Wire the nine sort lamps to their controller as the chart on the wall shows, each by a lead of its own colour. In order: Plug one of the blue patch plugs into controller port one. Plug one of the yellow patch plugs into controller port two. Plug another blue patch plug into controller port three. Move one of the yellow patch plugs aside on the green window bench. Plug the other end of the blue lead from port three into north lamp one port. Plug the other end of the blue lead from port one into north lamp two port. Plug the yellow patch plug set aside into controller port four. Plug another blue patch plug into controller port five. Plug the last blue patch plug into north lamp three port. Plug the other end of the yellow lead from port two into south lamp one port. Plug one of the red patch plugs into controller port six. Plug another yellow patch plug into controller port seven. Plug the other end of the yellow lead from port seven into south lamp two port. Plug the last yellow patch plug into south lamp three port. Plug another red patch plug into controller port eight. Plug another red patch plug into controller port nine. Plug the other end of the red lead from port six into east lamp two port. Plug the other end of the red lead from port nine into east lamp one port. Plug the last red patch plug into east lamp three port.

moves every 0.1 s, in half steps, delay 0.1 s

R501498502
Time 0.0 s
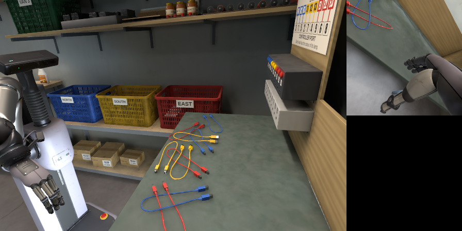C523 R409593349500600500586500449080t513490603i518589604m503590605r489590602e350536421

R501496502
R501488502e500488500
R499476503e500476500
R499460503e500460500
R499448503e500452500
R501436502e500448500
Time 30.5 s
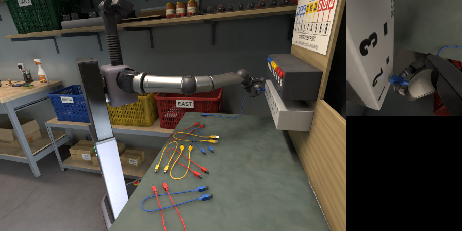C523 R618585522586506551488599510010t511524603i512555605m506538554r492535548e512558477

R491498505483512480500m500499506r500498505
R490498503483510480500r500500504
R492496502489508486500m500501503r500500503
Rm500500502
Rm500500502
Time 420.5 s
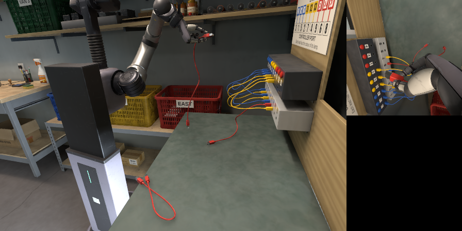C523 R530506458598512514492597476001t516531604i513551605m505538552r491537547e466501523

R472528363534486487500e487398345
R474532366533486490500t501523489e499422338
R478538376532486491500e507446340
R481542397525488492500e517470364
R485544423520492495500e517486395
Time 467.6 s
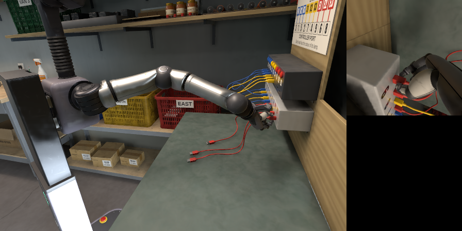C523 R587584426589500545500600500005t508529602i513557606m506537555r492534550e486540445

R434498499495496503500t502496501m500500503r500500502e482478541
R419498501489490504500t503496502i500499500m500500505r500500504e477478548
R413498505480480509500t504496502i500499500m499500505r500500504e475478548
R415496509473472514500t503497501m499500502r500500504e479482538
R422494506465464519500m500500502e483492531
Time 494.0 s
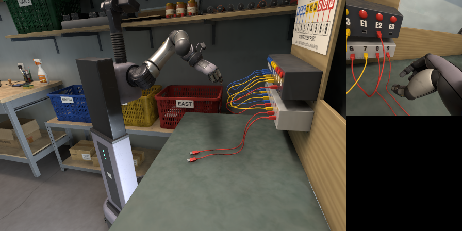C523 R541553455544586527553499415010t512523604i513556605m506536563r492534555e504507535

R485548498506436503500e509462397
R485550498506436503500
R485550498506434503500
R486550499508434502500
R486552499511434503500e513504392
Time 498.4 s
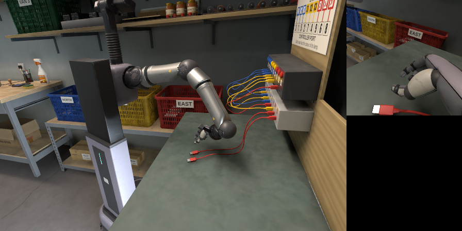C523 R517616447438576519512485598010t512523604i513556605m506536563r492534555e511539459

B442473551
B440471554
B439471554
B440472553
B443473551
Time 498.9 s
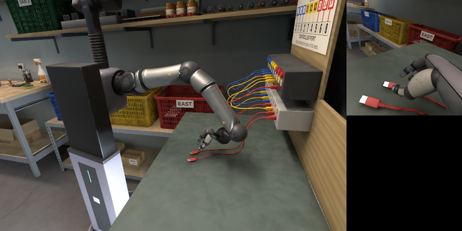C523 R519616434435576507493484598010t512523604i513556605m506536563r492534555e512538445

B448475546
B455479540
B463483532
B473488524
B484493514
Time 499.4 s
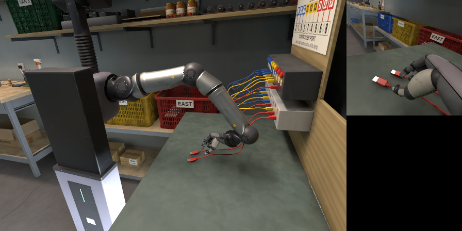C523 R523616426435576499479484597010t512523604i513556605m506536563r492534555e514538436

hold
hold
hold
hold
hold
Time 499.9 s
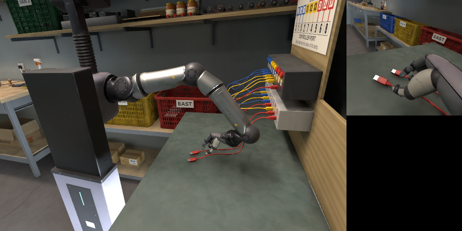C523 R523616426435576498479484596010t512523604i513556605m506536563r492534555e514538435

R494504501t500496500i500503500
R485510506500502500500
R473520509500504500500e504506511
R461530509503506501500
R457536509503506501500
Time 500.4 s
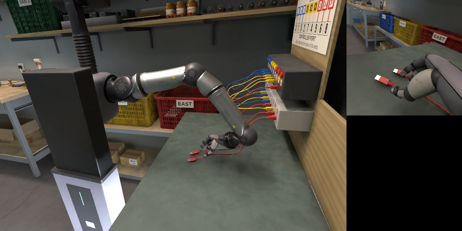C523 R520619427434576499480484597015t512520604i513559605m506536563r492534555e515539436

R457540509
R465536507500504500500
R473530505
R483522503
R489514502
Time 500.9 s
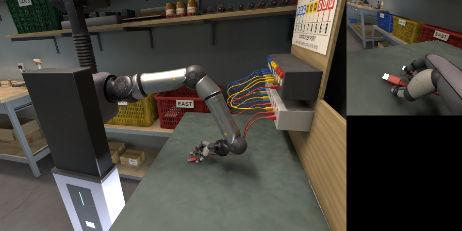C523 R513627428434575502483483597015t512520604i513559605m506536563r492534555e515541435

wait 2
R497504502
hold
Rt497497501
hold
Rt497506500i500493500
R496504500t498502500i500497500
Rt499511497i502489497m500500498r500500499
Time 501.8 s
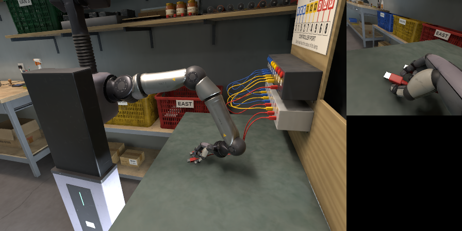C523 R512627428434575501483484597011t515522604i513556605m506536563r492534555e515541435

Rt499521493i503480493m500500497r500500497
Rt500526489i504475489
R499500503t500519492i503481492m500500497
Rt500520492i504480491m500500497r500500498
Rt499513496i502486495r500500498
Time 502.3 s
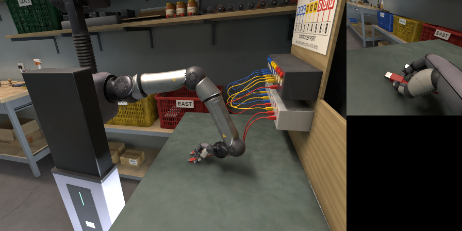C523 R512628428434575502483483597002t515529603i514551604m506536559r492534552e515542435

Rt498506498i501492497m500500497r500500498
R498496501t499508498i502491497r500500498
R498482501t499511496i502487495m500500497r500500498
R500460500t499509497i502489496r500501498
R498442501t499507497i501491497m500500498r500501498
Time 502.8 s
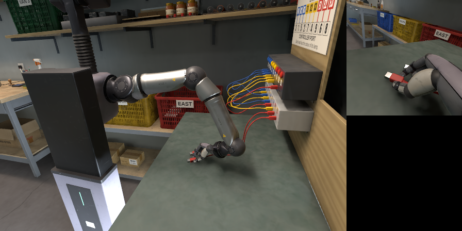C523 R512626428434575502483483597003t515529603i514551604m506537555r492534549e515540436

R498438501m500501498
R497452502r500501499
R498472501t500509497i501490497r500501499
hold
hold
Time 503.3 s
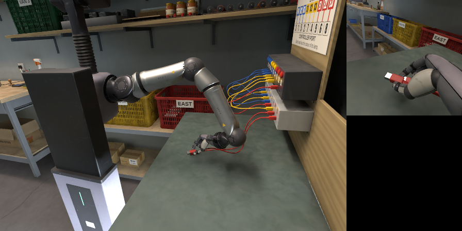C523 R512617428434575502483483597004t514528603i513551604m506537553r492536547e514534440

hold
R500488507
R502474515
R504454526499504503500
R504438535498508504500
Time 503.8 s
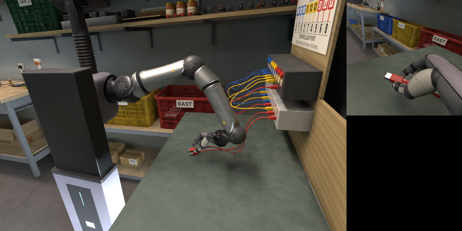C523 R513613429434575502483483597004t514528603i513551604m506537553r492536547e514531442

R506428541496518509500
R507424543495528515500
R506430538493540520500t501509498
R507440531490548527500
R505446527487554529500t502511497i502489496
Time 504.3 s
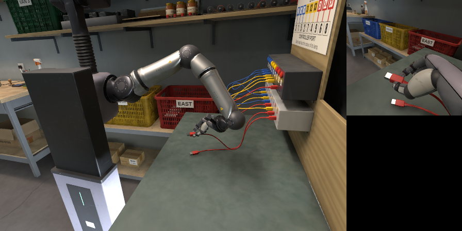C523 R514599438428568513506487599004t514528603i513551604m506537553r492536547e511522447

R506450526482556529500t501509497i502491497
R504450526481556527500t501510497i502490497
R502450527479556527500
R502450527478556525500
R502450527474556522500e471454541
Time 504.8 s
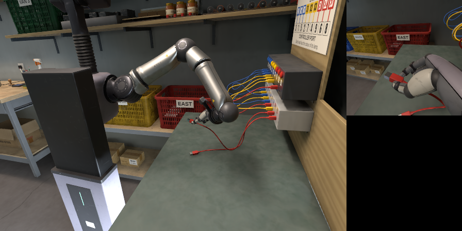C523 R515588444425557535546506588003t515528604i514551605m506537553r492536547e508515453

R502448527473556521500t500511497i501488496e461446540
R502448527472556519500t500509497i501490496
R501448525470558516500t501512496i502487495
R501448525469558514500t501515495i503485494
R500448528468558512500t501518493i503483493
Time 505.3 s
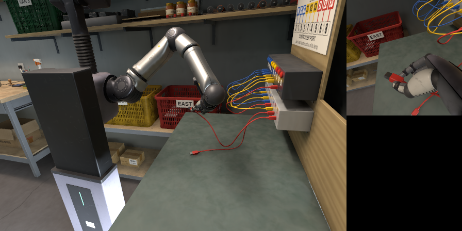C523 R516577450437557553576530558003t515528604i513551604m506537553r492536547e498505465

R498448529468556509500t501516494i503484494
R498448529468556505500t501517493i503482493e433488603
R497448527469558502500t501520492i503480491e429500605
R502450527469558499500t502522491i502477489e426512607
R505452525471558498500t503520491i500478489e426522602
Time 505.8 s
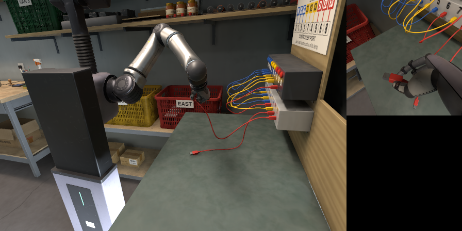C523 R517567455459568561590542513002t513530603i518550605m506537553r492536547e484502486

R511456522472558496500t505522490i499477488e429534596
R517460518474560495500t506520491i502479490e435544590
R525466515476560491500t503512495i502487495e442554583
R530470512478562490500t501509497i501491497e450564576
R532472511478562487500e453572570
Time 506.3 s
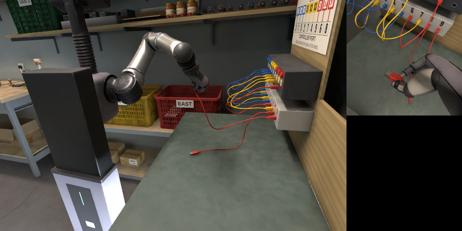C523 R523559459489581558587536466003t517529604i513551604m506537553r492536547e470512504

R534472510480562486500e463586566
R534474510481562483500e467594559
R535474512484562481500e471594550
R533476513487562482500e471590541
R532476511489562481500e474584531
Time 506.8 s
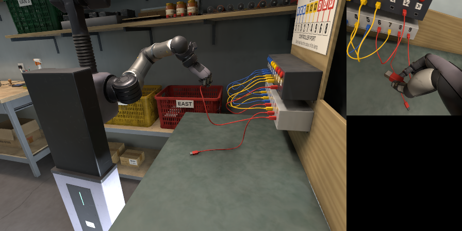C523 R531554461522587544565521427003t517528604i513551605m506537553r492536547e463530516

R529476510489560481500e481580523
R531478509491560480500e488580519
R529478510492558479500e494576513
R529480510497558479500t499509497e506570506
R529480510498558478500
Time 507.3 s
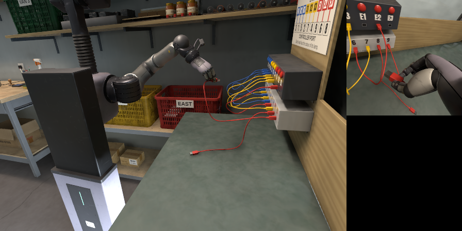C523 R539549462549584523530508405003t517528604i513551605m506537553r492536547e461546520

R531480509499558479500
R540484504499554479500t499511497i502489496
R548486499500546481500t500514496i503486495
R566492489501536486500t500516494i503484493
R583496479501524490500t501519492i503481491
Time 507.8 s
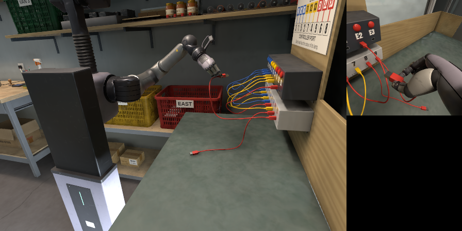C523 R549546462565576501494506400003t516529604i514551605m506537553r492536547e468554518

R599502471t501521491i503478490
R610506465t501523489i503476488
R609510464t503523489e586486456
R602516465
R592524471i504477489
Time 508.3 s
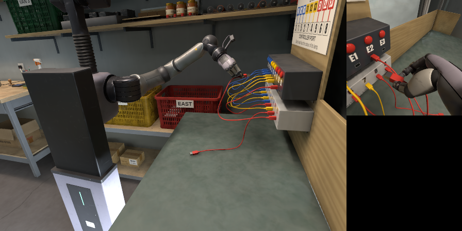C523 R572548456566575498489507401002t516529604i513550604m506537553r492536547e485551510

R582532477
R567536484
R551534488
R535526493499500498500
R523518496t498515494i503483493
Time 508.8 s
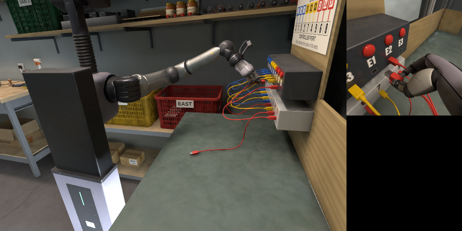C523 R586555452566575498489507401002t517530603i513551604m506537553r492536547e494551503

R511510498t497507498i501490497e511510491
hold
hold
Rt500509497i502490496
Rt500512497i502489496
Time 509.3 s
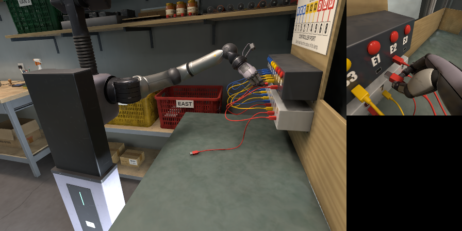C523 R588557452566575497489507401003t515528604i513551605m506537553r492536547e496553502

hold
hold
R504498500495498503500
R511498498488494507500
R517496497483490510500
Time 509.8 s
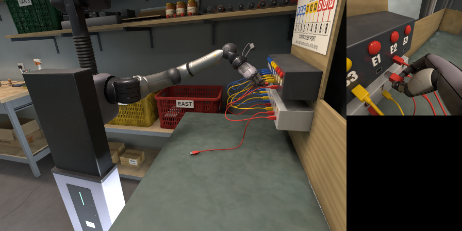C523 R589557452565576496490504401003t515528604i513551605m506537553r492536547e496553502

R519496496483490510500
R515496498486492508500
hold
R503498498
R502498496
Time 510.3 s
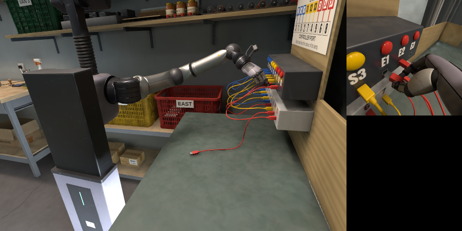C523 R592557451561579493495495400003t515528604i513551605m506537553r492536547e498553500

R502498496
R501498495
hold
R497498495
R498498497
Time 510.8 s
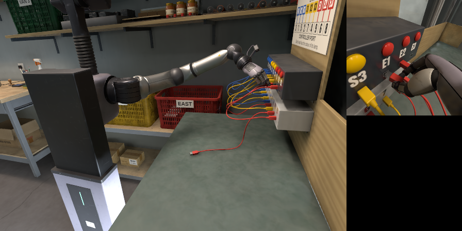C523 R592557451561579493495495400003t515528604i513551605m506537553r492536547e499552499

R501498497500502500500
R502496503500512500500
R502494508500524500500
R503494512500534500500
R504494514500538500500
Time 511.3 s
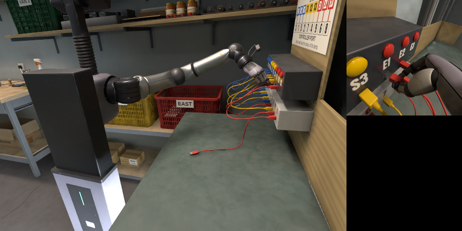C523 R593556451560579486484495401003t515528604i513551605m506537553r492536547e501552496

R503496510500530500500t501513495i502488496
R502496503t501516494i502485495
Rt502519493i503482493
Rt502520492i504479491
R500498500t503522490i505477489
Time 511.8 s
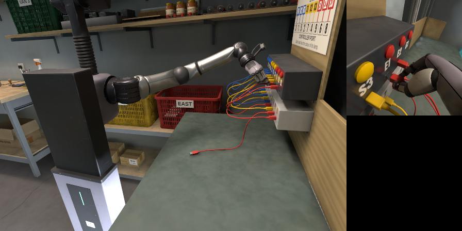C523 R594556452557579478471495404002t515529604i513551605m506537553r492536547e504550492

Rt503525488i505474487
hold
hold
Rt504532482i507468480
Rt504533480i507466478
Rt504534480i508466478
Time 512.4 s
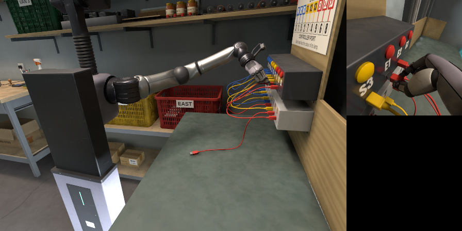C523 R594556452557579478471495404001t515530604i513551605m506537553r492536547e504550492

R499500498
R502500499
hold
R503500498
R507502496
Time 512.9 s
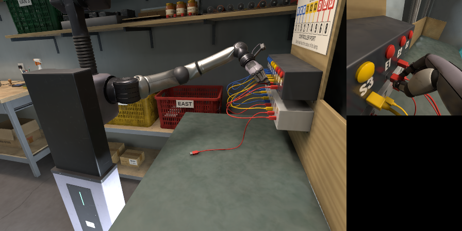C523 R594556452557579478471495404001t515530604i513551605m506537553r492536547e504550492

R510502497
R511502496
hold
hold
hold
